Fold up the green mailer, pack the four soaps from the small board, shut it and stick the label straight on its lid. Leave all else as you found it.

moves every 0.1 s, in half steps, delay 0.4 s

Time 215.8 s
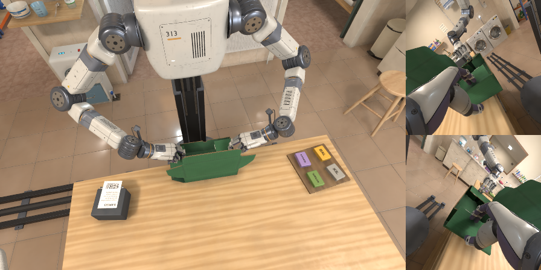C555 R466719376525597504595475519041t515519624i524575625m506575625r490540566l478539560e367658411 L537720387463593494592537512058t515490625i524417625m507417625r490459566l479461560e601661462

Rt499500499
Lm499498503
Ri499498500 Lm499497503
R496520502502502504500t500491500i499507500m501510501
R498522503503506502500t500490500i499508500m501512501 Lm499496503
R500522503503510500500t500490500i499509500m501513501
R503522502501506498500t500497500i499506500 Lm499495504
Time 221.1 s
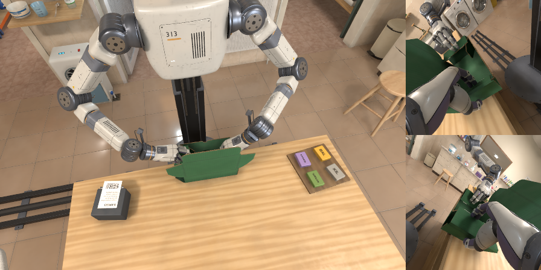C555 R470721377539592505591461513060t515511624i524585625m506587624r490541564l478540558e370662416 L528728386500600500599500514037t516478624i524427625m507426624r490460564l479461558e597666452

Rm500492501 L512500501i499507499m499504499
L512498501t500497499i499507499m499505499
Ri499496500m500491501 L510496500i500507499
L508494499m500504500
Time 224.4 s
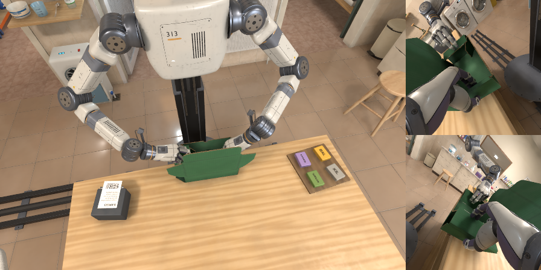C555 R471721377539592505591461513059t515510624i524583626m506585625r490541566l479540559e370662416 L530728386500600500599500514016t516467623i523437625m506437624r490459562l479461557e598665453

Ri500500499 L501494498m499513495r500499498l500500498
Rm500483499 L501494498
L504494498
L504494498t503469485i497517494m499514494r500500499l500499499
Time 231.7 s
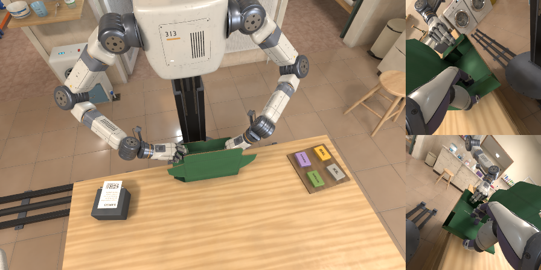C555 R468718377537593505592463514051t515509624i524583625m506567623r490541566l479540559e368659415 L531729385500600497599500514008t517466624i523443625m506443623r490457552l478458551e599665453

R504502495m501508501 L504502495500500500500
Rm500507501
L501504496
Rm499503500
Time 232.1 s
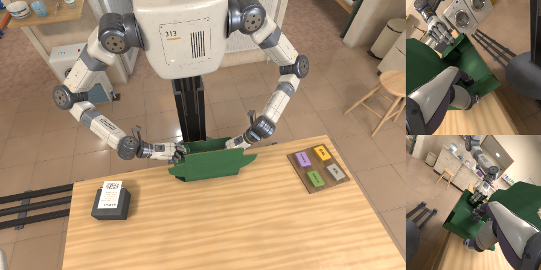C555 R468718377537593505592463513055t515510624i524583625m507578625r490541566l479540559e367659415 L531729385500600497599500514008t516466624i523443625m506443623r490457552l478458551e599665453

hold
Rm500501500
hold
L499506502
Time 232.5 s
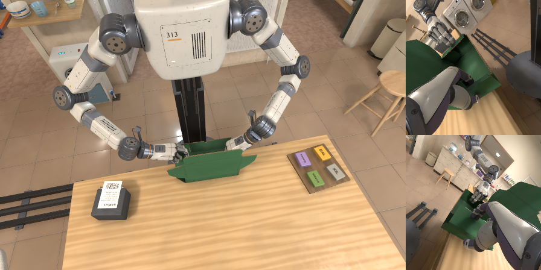C555 R469718377536593505592463513058t515511624i524583625m506584625r490541566l479540559e368659415 L532729385501600496599500514008t516466624i523443625m506442624r490457554l478458551e599665453

R496500502m500499500 L499512502
R493498502500500497500 L499518502
L499520502t500490497
R498502499500500500500m500499500 Li500504499
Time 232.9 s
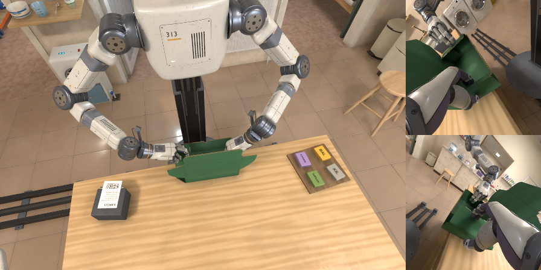C555 R469718377536593505592463513059t515511624i524583625m506585625r490541566l479540559e368659415 L532729385501600496599500514008t516466624i523443625m506442624r490457554l478458551e599665453

hold
hold
Rm500499500
hold
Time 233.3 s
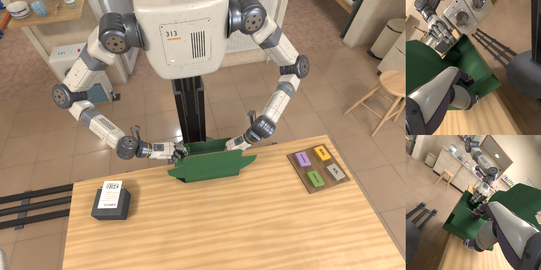C555 R468717377538593505592462513058t515511624i524583625m506585625r490541566l479540559e367658416 L531729384501600495599500514008t516467624i523444625m506443624r490457553l478458551e599665453

hold
hold
R501502496m500499500
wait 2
R501502498m500499501
Lt500491498i499503499
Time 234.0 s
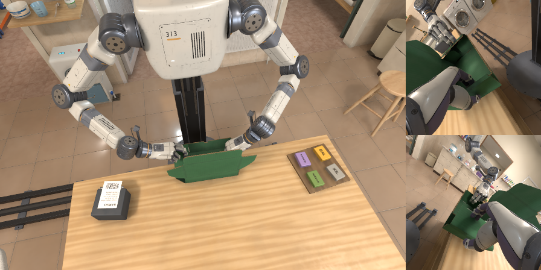C555 R467717377537593505592462514058t515511624i524583625m506584625r490541566l479540559e367658416 L531729384501600495599500514008t517466624i524444625m506443624r490457553l478458551e598665453

R503508492500500503500 L506522505509500501500t500497499i500501500m500501500r500500501
R505516486 L510526507513498502500t500501500i500499500m500499500
R505520486499500504500 L512528507513498502500t500502500i500498500m500498500
R505520494501502506500 L512530507r500500501
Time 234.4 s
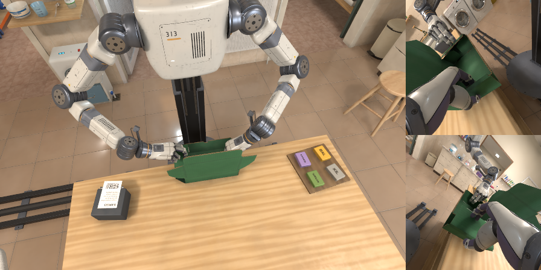C555 R467717377537593505592462514058t515511624i524583625m506583626r490541566l479540559e367658416 L531729384501600495599500514008t517466624i524444625m506443624r490457553l478458551e598665453

R504518498500502507500m500499499 L515532506m500499500
R504522498500500507500
R504522498m500493499 Lt500498499
R504524498i500498501m499491500
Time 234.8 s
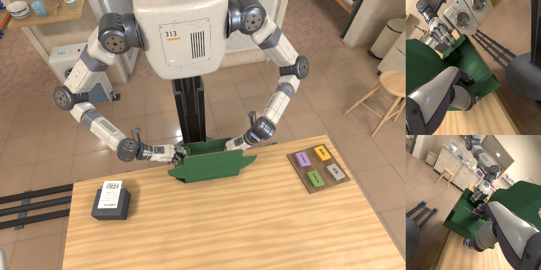C555 R468720376536593505592464514058t515511624i524583625m507585626r490541566l479540559e369660415 L531729384500600498599501514013t516470625i524442625m506442624r490457552l478458551e598665452

R506524499m499488500
R508524499500500503500i499495501m499487500 Lt501497500
R508524499500500503500i499493501m499485499 Lr499500503
R508524499500502503500m499484499
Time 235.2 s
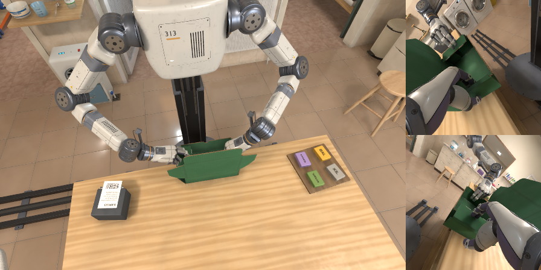C555 R468721376535594505593465514063t515511624i524587625m507591625r490541566l479540559e370661414 L531729384500600498599500514014t516470624i524441625m506441624r490457552l478458551e598665452

Ri500492500m499483498
Ri500492500m500482498 Lt500497499r500499504
Rm500482498
Ri500492500m499481498
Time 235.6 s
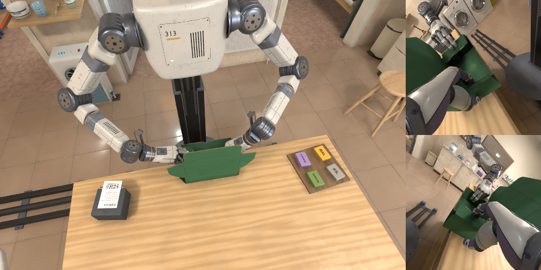C555 R470722376538592505591462514063t515511624i524587626m506590626r490541566l479540559e371663415 L531729384500600498599500514013t517470625i524441625m506441624r490457552l478458551e598665452

Lt501497499r500499504
Rm499480497
Rm499480497 Lr499499504
Rm499480497 L514530508t498500500i500505500m500502501r499502515l501503508
Rm499479496 L514528508r500503514
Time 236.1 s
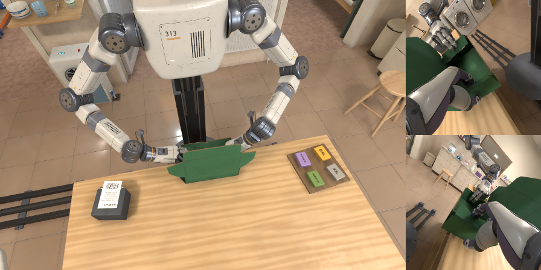C555 R471722376539592505591461513060t515511624i524584625m506587626r490541566l479540559e371663415 L531729384500600497599500514012t517469624i524441625m506441624r491457553l478458551e598665452

Ri499493500 L511526508509496501500i500503500m500503501r500502513
Rm499479496 L510524507t500496499i499504498m500501499r500501510
Rm499479496 L508522506t502482495i497511496m499508496r500500507l501500499
L506520505t503471488i496518493m499514493r500499504l501500497
Ri500495500m500479496 L506516505509500501500t504469485i496520491m499516491r500499501
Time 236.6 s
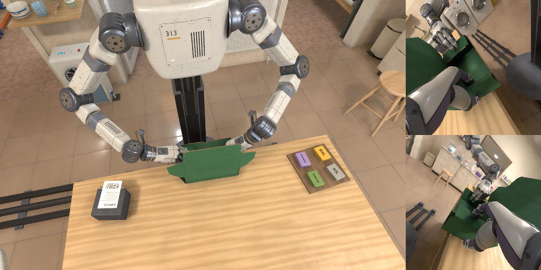C555 R472722376539592505591461513059t515511624i524583625m506586625r490541566l479540559e371663415 L531728385499600497599501515012t515469624i524442626m506442625r490460557l478461559e599665453

Rm500478496 L506512505506500505500t504468485i496521491m499516492r500499500l501499497
L506510505506500509500r500499499
Rm499478496 L506508505505500514500t505468484i496516493m498512494l501499498
L508508503504500515500l500500498
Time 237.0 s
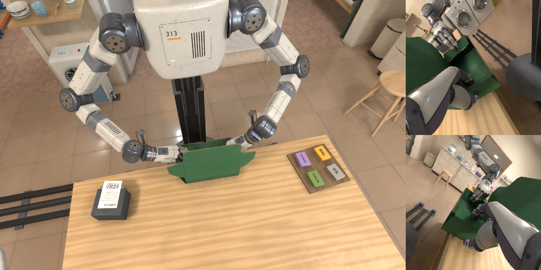C555 R472722376539592505591461513058t515511624i524582625m506585625r490541566l479540559e371663415 L531728385499600498599502515006t515464623i524443626m507443625r490458557l479461557e599664453

Ri499496501 L508506503503498512500
Ri499497501m499478496 L508506503503498510500i495517492r500501499l500500498
hold
Ri499497500
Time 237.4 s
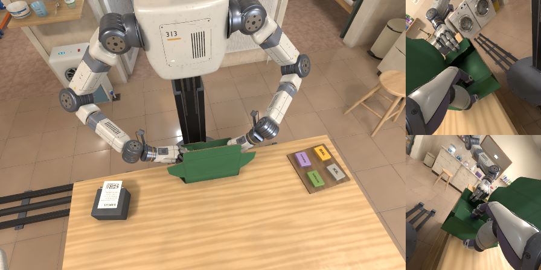C555 R472722376539592505591461513057t515511624i524582625m507584625r490541566l479540559e371663415 L531728385491600498599509514003t515464623i525446625m504446624r490456557l479460554e600664454

Ri499497500 Ll500499499
Rm499477495
Ri499498499
hold
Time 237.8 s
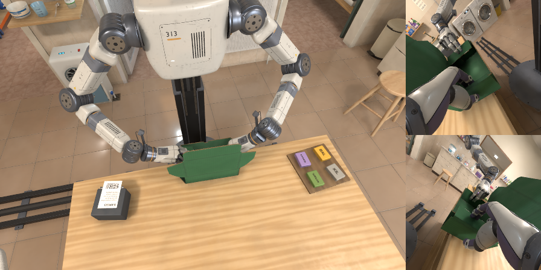C555 R472722376539592505591461513058t515511624i524582626m507585625r490541566l479540559e371663415 L532728385488599498598512514003t514464623i523446626m504445624r490455557l478459552e600663455

hold
Ri499499500 L503512502504498495500
L503516502505498486500
Ri500500501 L503520502506498485500
R491524496501500508500m499477496 L503526502506498485500t505468484i496518491m502514492l500499499
L505530504
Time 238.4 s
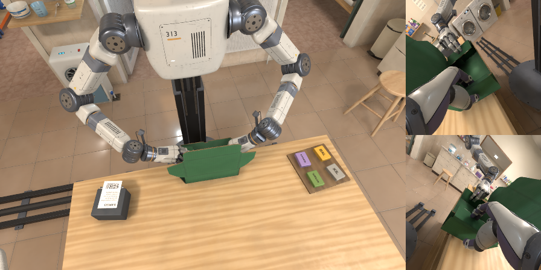C555 R472722376539592505591461513057t515511624i523582625m507584625r490541566l479540559e371663415 L532728385488599498598512514003t514464623i523446626m504445624r490455557l478459552e600664454

L506534505
Ri501500500 L507534508t503469484i492516492m496513493
hold
hold
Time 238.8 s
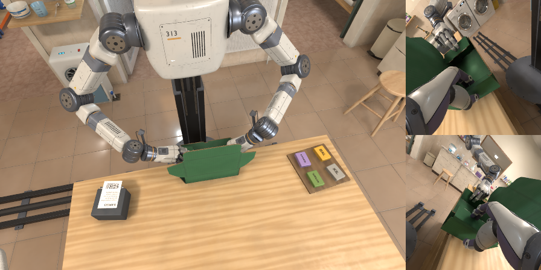C555 R472722376539592505591461514057t515511624i523582626m506584625r490541566l479540559e372663415 L531728385498600499599502516003t516464623i527446625m509445624r490456555l478458551e599664452

Rm499476496
Ri500500499
L507534508t503471487i494515494m496511495
L507538508t502477491i494512495m496508496
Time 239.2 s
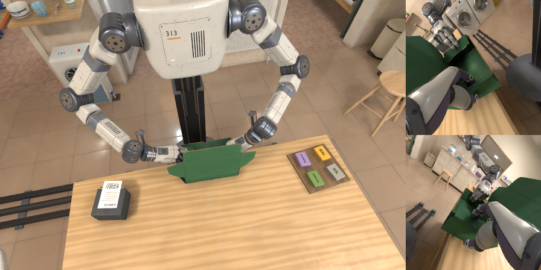C555 R472722376539592505591461514058t515511624i524583626m506584625r490541566l479540559e372663415 L531729384499600499599501516003t516464623i527446625m509446623r490456555l478458550e599665452

L507542508t501481493i495510496m497507497
Ri500500501 Lt501484494i496509496m499506497
Lt501485495i498508497m500504498
Rm499475496 Lt501486496
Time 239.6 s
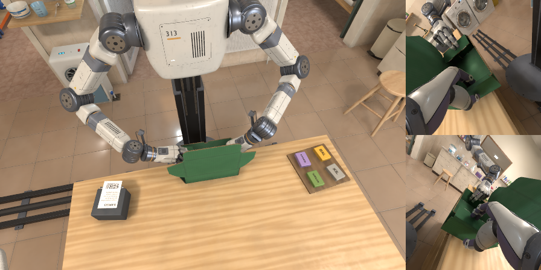C555 R472722376539592505591461514058t515511624i524583625m506584625r490541566l479540559e372663415 L531729385499600499599501516004t516464623i525446625m507446624r490456555l478458550e599665452

Lt500487497i499507498m500503499
Lt500488497i499506498m500502499
Rm499475495
Lt500488496
R492518497m500474495 L509534509i498505498
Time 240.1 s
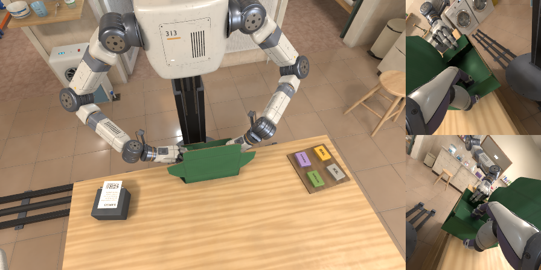C555 R472722376539592505591460514058t515511624i524584626m506585626r490541566l479540559e372663415 L531729384499600498599501515005t516466624i524447625m506446623r490457554l478458550e598665452

R492510497500500510500 L509530509t500489497
R494502498 L507526508
R496496499m500479495 L504522508
R494492498502500504500m500482495 L504520508
R494490498502500501500m500489496
R497492498t500499500m500497499
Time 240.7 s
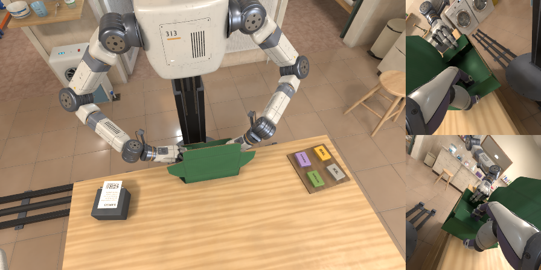C555 R471721376538592505591462514056t515511624i524583626m506579626r490541566l479540559e371663415 L531729384499600498599501515005t516467624i523447625m506446623r490457554l478458550e599665452

R501496498500500500500m500504501
R508500499501500498500m500509503
R517502500501500496500m500512503
R524504501502500494500m500514503
